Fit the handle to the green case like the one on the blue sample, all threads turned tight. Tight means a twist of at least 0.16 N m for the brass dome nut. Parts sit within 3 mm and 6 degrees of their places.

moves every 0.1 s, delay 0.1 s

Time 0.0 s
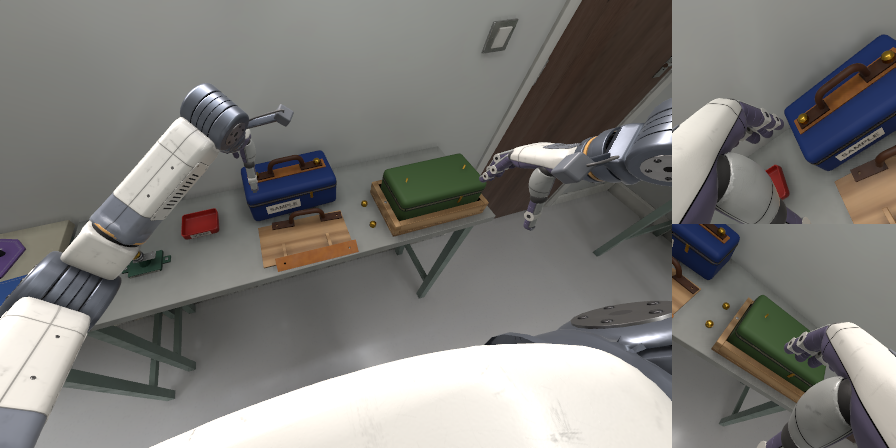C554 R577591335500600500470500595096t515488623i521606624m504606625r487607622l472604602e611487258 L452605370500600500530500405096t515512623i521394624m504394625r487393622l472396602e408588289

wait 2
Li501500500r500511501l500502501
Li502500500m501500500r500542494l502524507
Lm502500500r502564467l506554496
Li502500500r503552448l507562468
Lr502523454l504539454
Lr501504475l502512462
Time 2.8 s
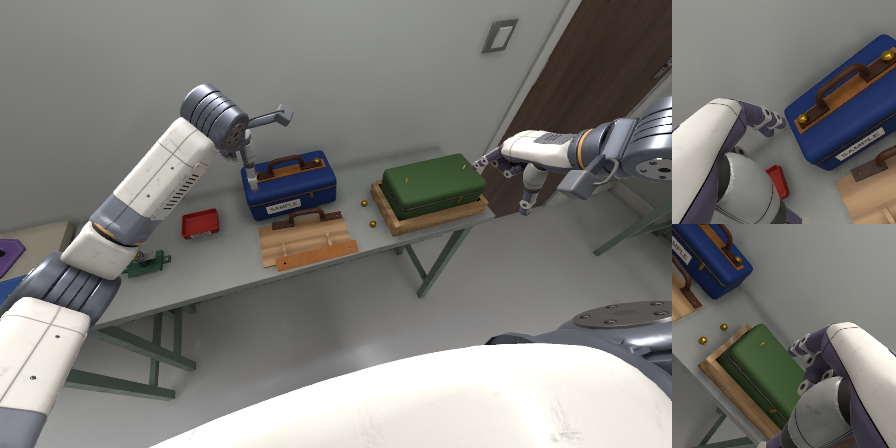C554 R574588343505598521441486579072t515488623i516605624m506544574r490540566l478539560e617492258 L452605370500600500530500405096t515512623i524395624m506394625r490460566l478461560e408588289

R489491517518475491500
R487490517521473490500
R484488517524471489500
R482487517526469488500
R480486516529468487500
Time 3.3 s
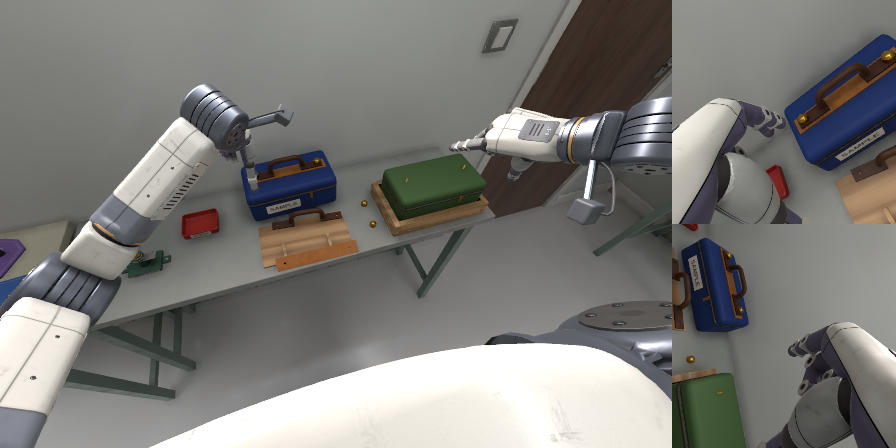C554 R566581354502580560408478531072t515488623i516605624m506544574r490540566l478539560e625503260 L452605370500600500530500405096t515512623i524395624m506394625r490460566l478461560e408588289

R477485514532467486500
R475485512534467485500
R474485509537467483500e514533512
R472486506539466483500e514535513
R471487502541466483500e511535516
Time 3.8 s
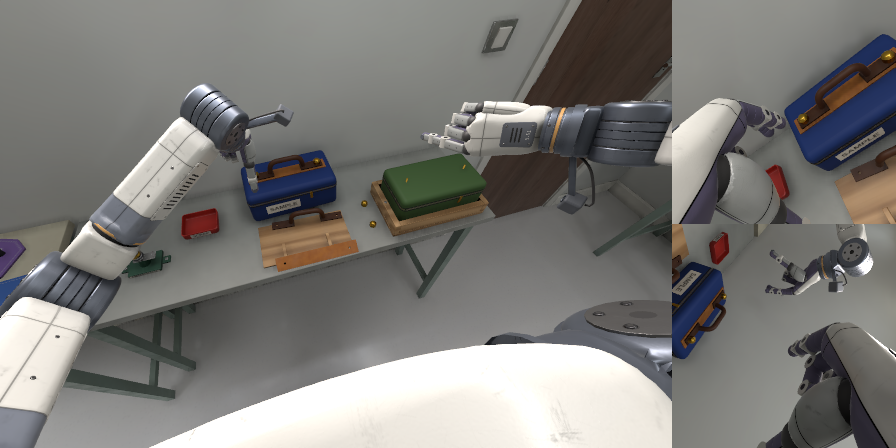C554 R551571360470532590407509465072t515488623i516605624m506544574r490540566l478539560e632520266 L452605370500600500530500405096t515512623i524395624m506394625r490460566l478461560e408588289

R471490498543466482500e508534518
R471493495545467482500e506534519
R471496493547467482500e504534521
R472500492547467482500e501533524
R474505491547467482500e498532526
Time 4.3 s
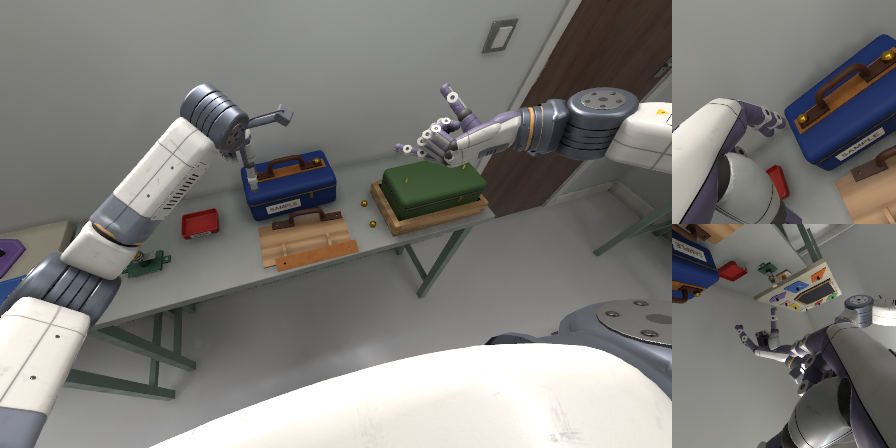C554 R534566356421483559450573455072t515488623i516605624m506544574r490540566l478539560e635538277 L452605370500600500530500405096t515512623i524395624m506394625r490460566l478461560e408588289

R477510491547468482500
R479514493547468482500
R481517495546469482500
R484519499545469481500e489525530
R487521504543471481500
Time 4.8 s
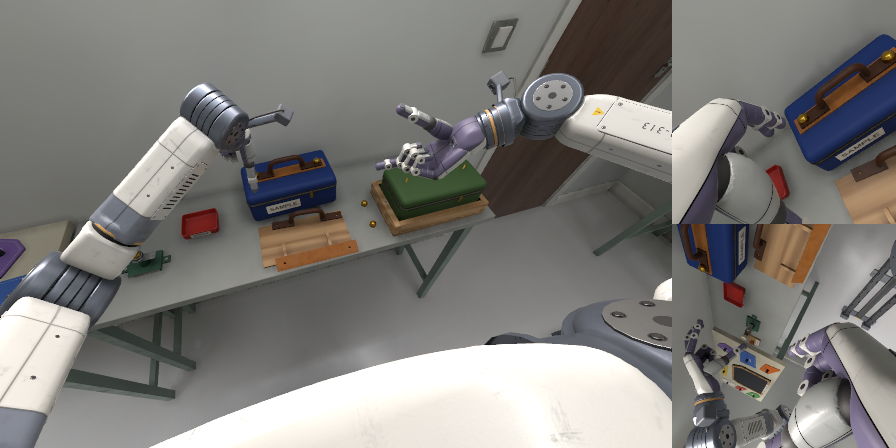C554 R523574350401492489490598516072t515488623i516605624m506544574r490540566l478539560e631553291 L452605370500600500530500405096t515512623i524395624m506394625r490460566l478461560e408588289

R489522508542471480500
R492522512539473480500
R494519517537475480500
R496517521535476479500
R497514524533477479500
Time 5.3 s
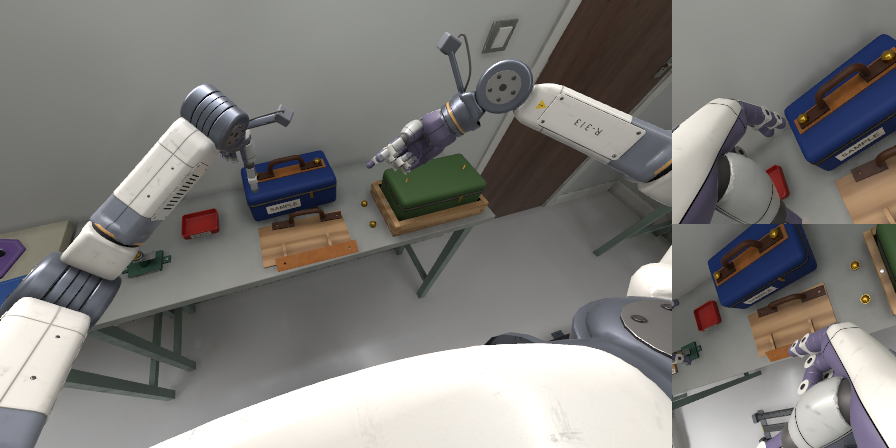C554 R520587356424548456497565576072t515488623i516605624m506544574r490540566l478539560e621562306 L452606370500600500530500405096t515512623i524395624m506394625r490460566l478461560e408588288

R498510526530479479500
R499506527527482479500
R500502527525484480500
R500499527523486481500
R501496525520488482500e481503517
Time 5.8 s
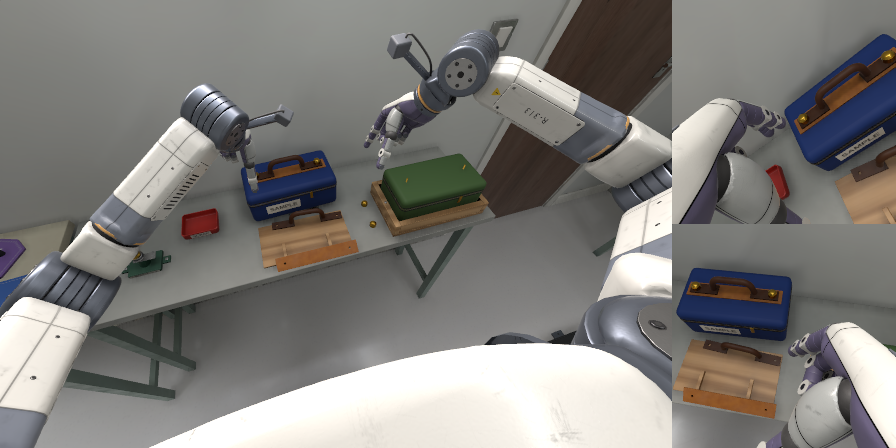C554 R521592371463588471484525595072t515488623i516605624m506544574r490540566l478539560e611564318 L452606370500600500530500405096t515512623i524395624m506394625r490460566l478461560e408588288

R501494523518490483500e482504515
R500493521516491484500e484503513
R500492518513493486500e487499511
R501491515511495489500e489498509
R501492512509496491500e491499507
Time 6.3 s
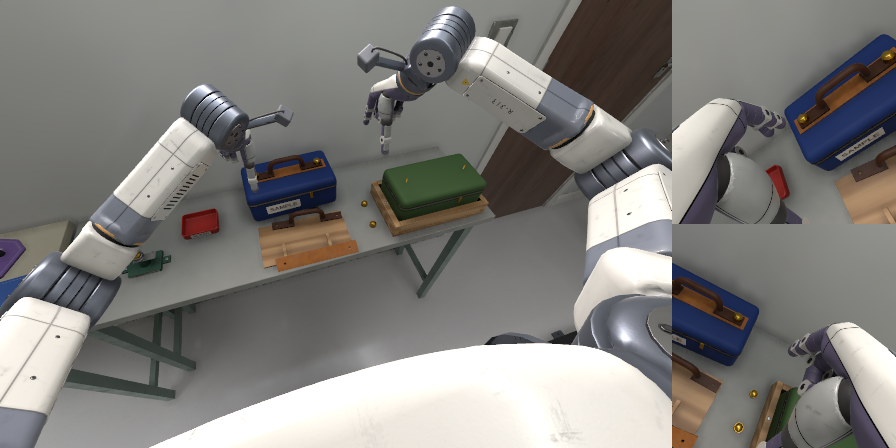C554 R522588383491599493474505596072t515488623i516605624m506544574r490540566l478539560e603565324 L452606370500600500530500405096t515512623i524395624m506394625r490460566l478461560e409588288

R500494509506496492500e492500506
R500496506504498494500e495499504
R500497504503499497500e497500502
hold
hold
